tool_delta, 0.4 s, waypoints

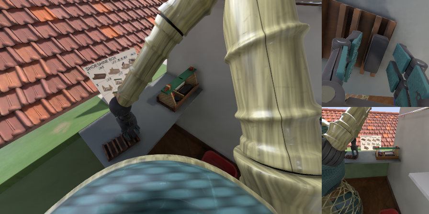R -166 559 292, -1 100 0, 78 0 63, 50. Base. Camera 608, 0 75 66, 100 0 0

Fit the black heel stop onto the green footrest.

R499500500500500500463
